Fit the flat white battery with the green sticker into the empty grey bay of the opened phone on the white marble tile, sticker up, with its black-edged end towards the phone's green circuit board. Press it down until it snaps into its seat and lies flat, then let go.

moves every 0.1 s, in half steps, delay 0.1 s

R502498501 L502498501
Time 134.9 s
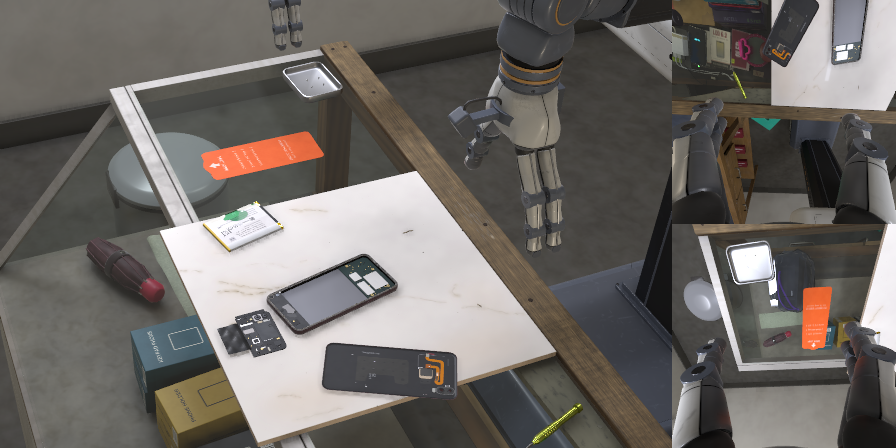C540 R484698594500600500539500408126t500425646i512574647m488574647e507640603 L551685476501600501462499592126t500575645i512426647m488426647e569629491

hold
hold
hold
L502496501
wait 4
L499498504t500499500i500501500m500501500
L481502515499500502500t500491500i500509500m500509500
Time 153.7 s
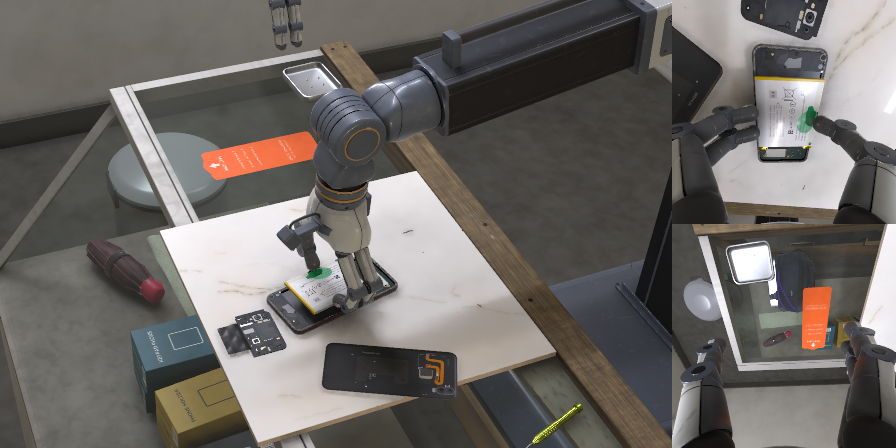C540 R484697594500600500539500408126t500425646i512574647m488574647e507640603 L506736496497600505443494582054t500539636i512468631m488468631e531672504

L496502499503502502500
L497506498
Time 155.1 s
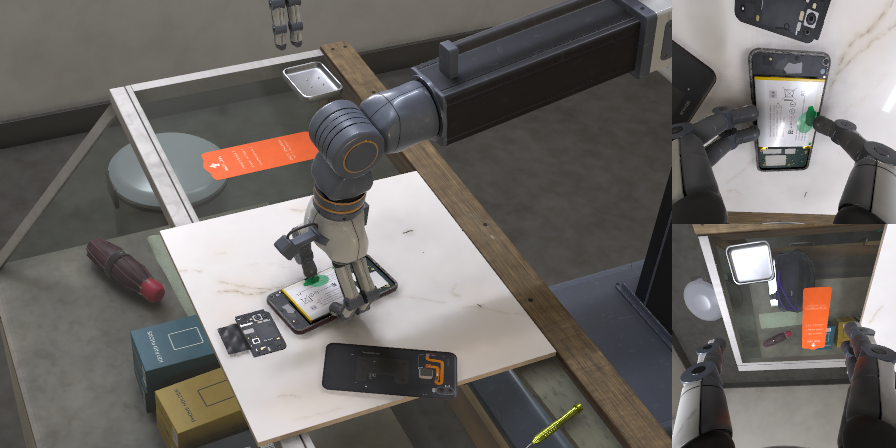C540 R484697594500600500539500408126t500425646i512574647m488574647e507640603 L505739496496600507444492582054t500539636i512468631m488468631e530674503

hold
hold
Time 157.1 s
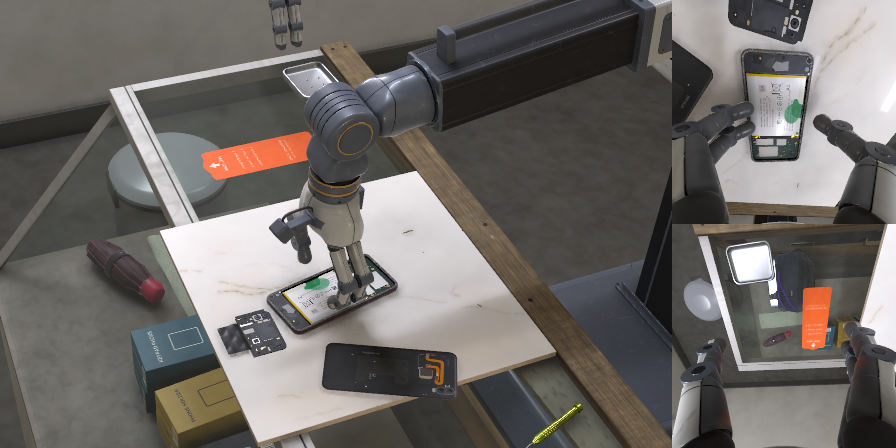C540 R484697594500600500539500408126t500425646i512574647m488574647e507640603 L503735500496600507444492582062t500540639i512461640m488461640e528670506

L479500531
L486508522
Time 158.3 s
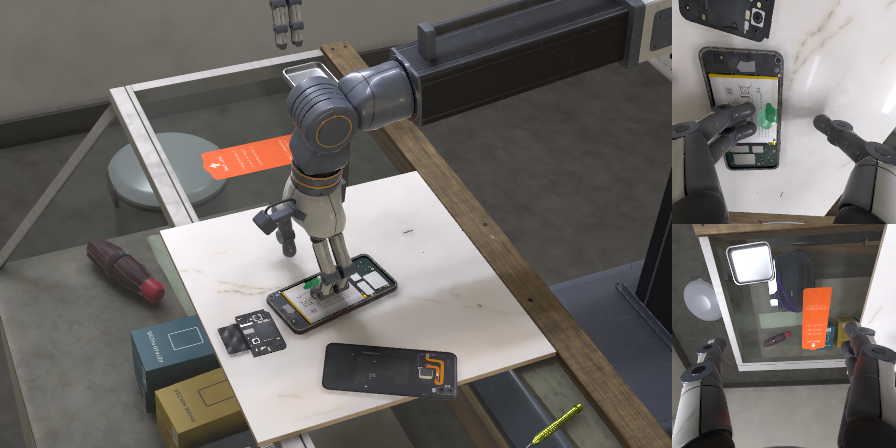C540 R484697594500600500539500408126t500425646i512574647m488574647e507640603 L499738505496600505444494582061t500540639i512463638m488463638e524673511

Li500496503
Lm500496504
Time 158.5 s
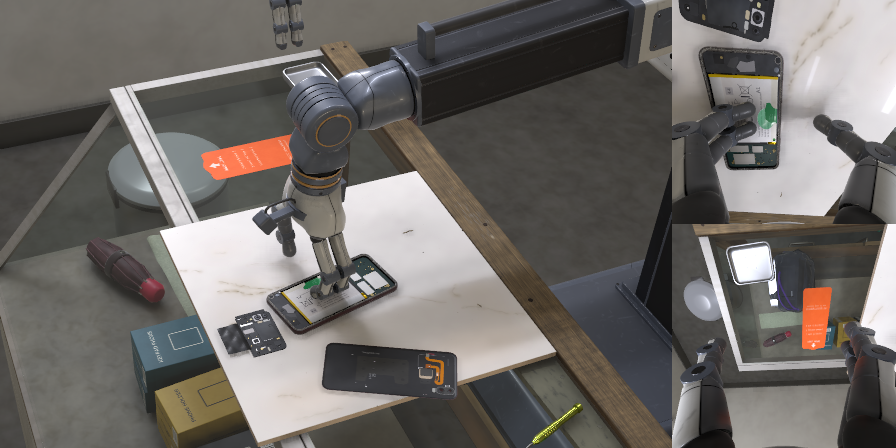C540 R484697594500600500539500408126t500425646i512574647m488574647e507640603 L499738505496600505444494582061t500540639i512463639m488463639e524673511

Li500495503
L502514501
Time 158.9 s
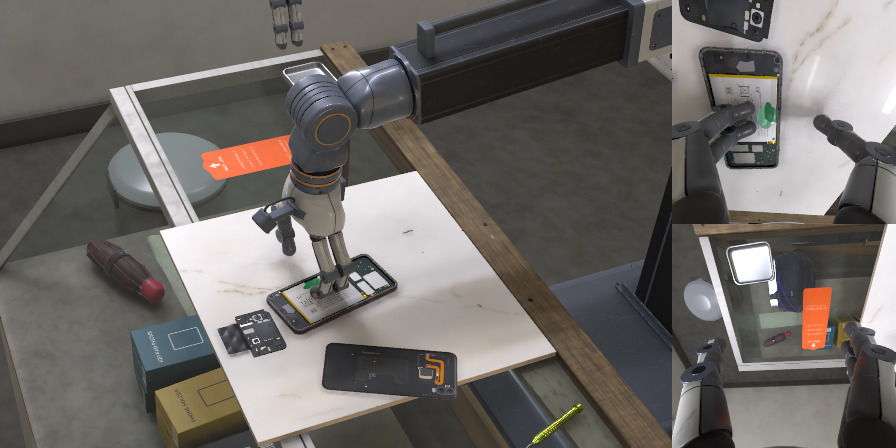C540 R484697594500600500539500408126t500425646i512574647m488574647e507640603 L499738505496600505444494582062t500541639i512462641m488462641e524673511

L504452501
L506422502i500500499m500499500
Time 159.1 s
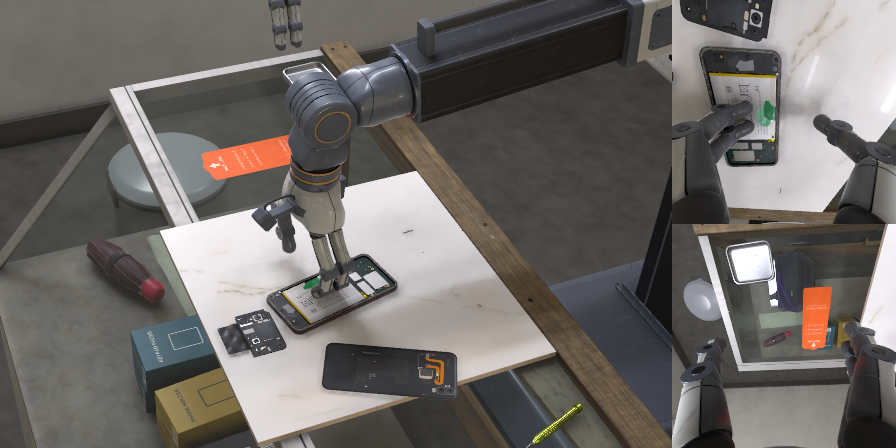C540 R484698594500600500539500408126t500425646i512574647m488574647e507640603 L499734505496600506444492582065t500541639i512458642m488458642e525670511

L509412504i500502498m500502498
L514414505i500503499m500503498
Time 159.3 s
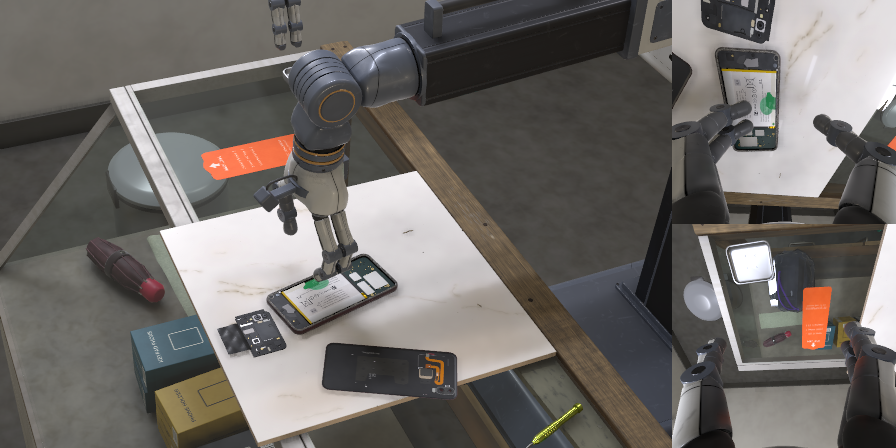C540 R484697594500600500539500408126t500425646i512574647m488574647e507640603 L500725506495600507444492582064t500541639i512459641m488459642e526662511

L520422507i500502499
L523432510
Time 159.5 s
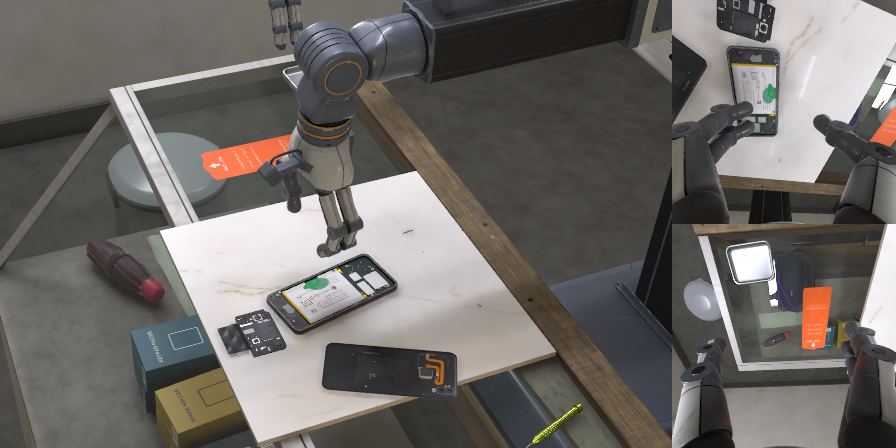C540 R484697594500600500539500408126t500425646i512574647m488574647e507640603 L501717506495600507444492582063t500541639i512460640m488461640e528655511

L523448510
L520464507
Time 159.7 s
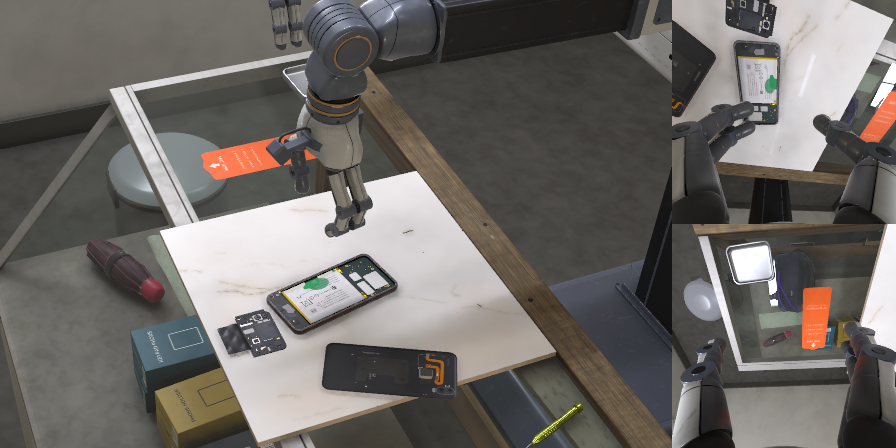C540 R484697594500600500539500408126t500425646i512574647m488574647e507640603 L503712507495600507444492582062t500540639i512461640m488461640e530651512

L512480504
hold
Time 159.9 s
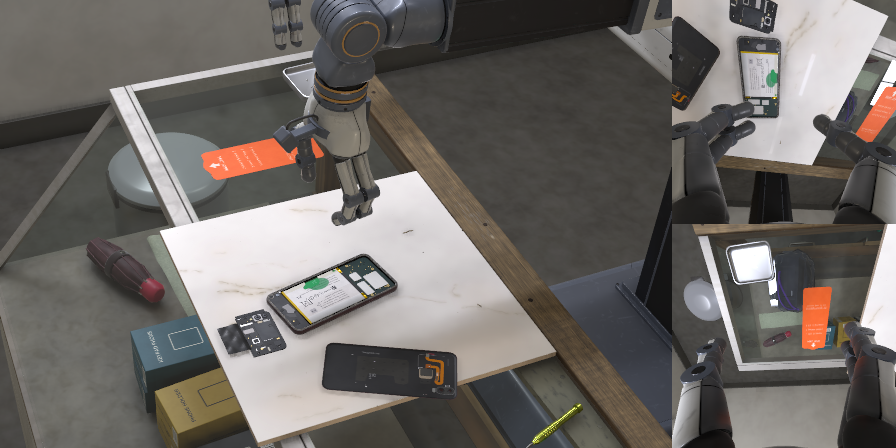C540 R484697594500600500539500408126t500425646i512574647m488574647e507640603 L505709507495600507444492582062t500540639i512461640m488461640e531649513

hold
hold
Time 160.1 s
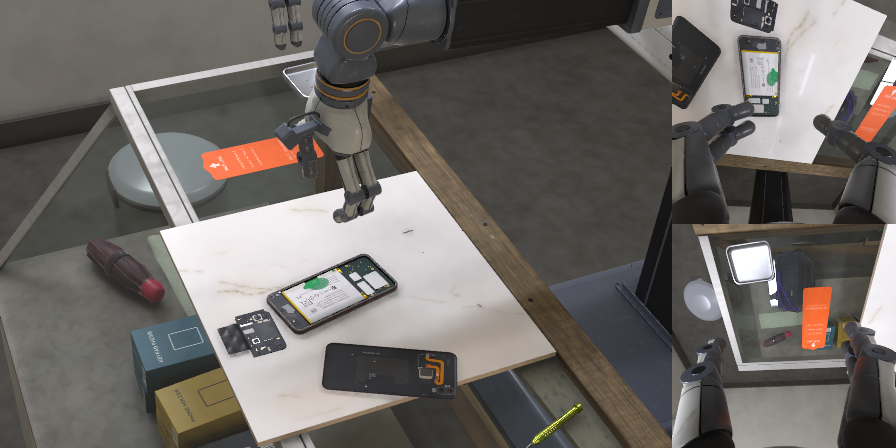C540 R484697594500600500539500408126t500425646i512574647m488574647e507640603 L505709507495600507444492582062t500540639i512461640m488461640e531649513

hold
hold
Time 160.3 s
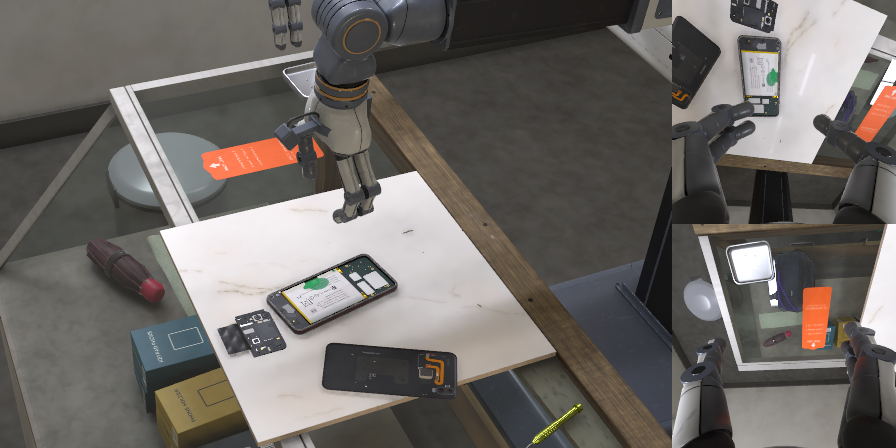C540 R484697594500600500539500408126t500425646i512574647m488574647e507640603 L505709507495600507444492582062t500540639i512461640m488461640e531649513

hold
hold
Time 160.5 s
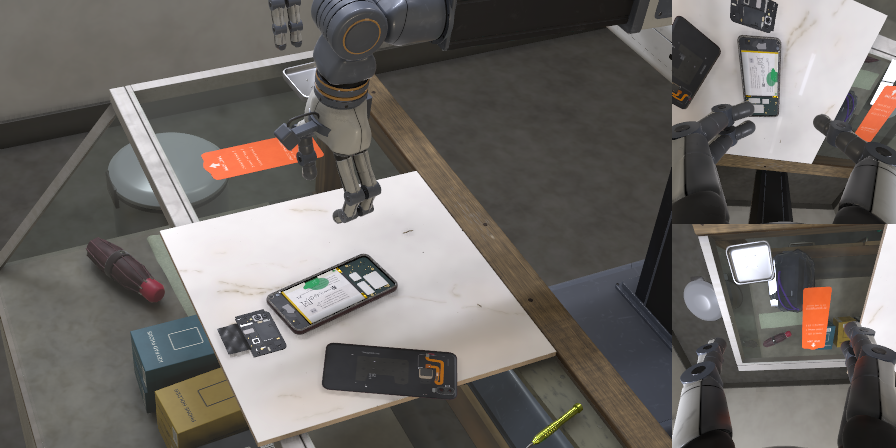C540 R484697594500600500539500408126t500425646i512574647m488574647e507640603 L505709507495600507444492582062t500540639i512461640m488461640e531649513

hold
hold
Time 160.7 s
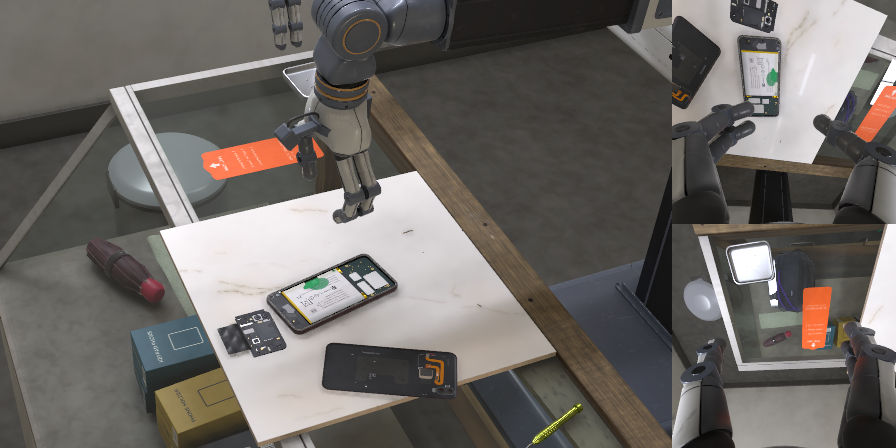C540 R484697594500600500539500408126t500425646i512574647m488574647e507640603 L505709507495600507444492582062t500540639i512461640m488461640e531649513

hold
hold
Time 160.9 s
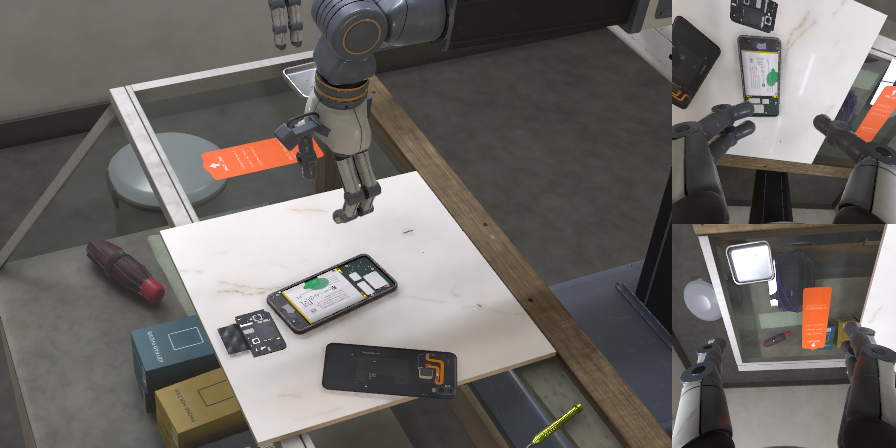C540 R484697594500600500539500408126t500425646i512574647m488574647e507640603 L505709507495600507444492582062t500540639i512461640m488461640e531649513

hold
hold
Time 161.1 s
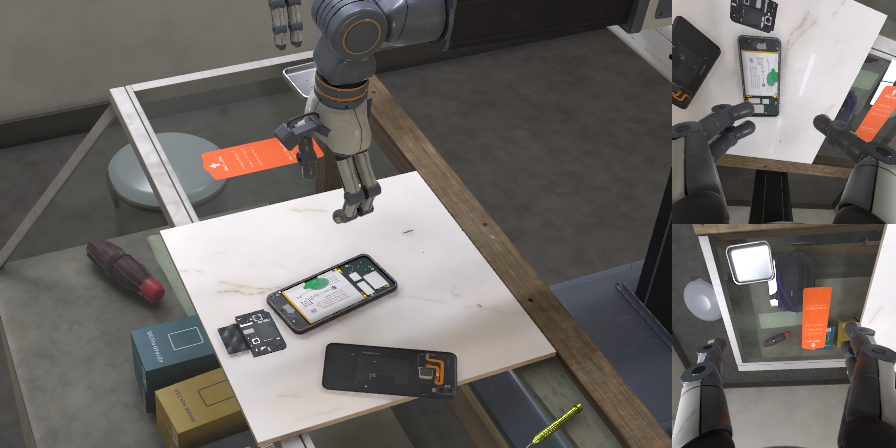C540 R484697594500600500539500408126t500425646i512574647m488574647e507640603 L505709507495600507444492582062t500540639i512461640m488461640e531649513

hold
hold
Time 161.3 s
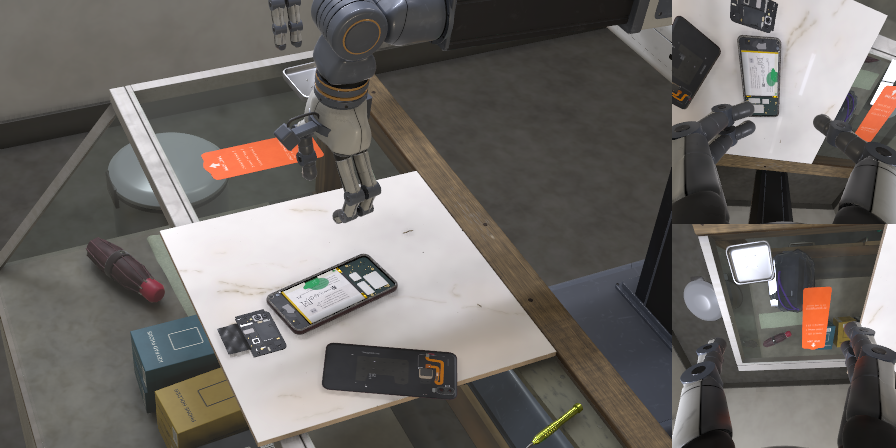C540 R484697594500600500539500408126t500425646i512574647m488574647e507640603 L505709507495600507444492582062t500540639i512461640m488461640e531649513

hold
hold
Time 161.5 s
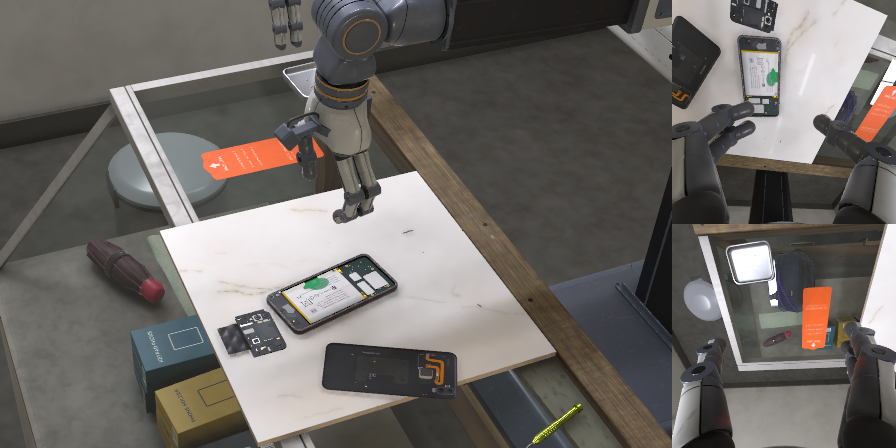C540 R484697594500600500539500408126t500425646i512574647m488574647e507640603 L505709507495600507444492582062t500540639i512461640m488461640e531649513

done
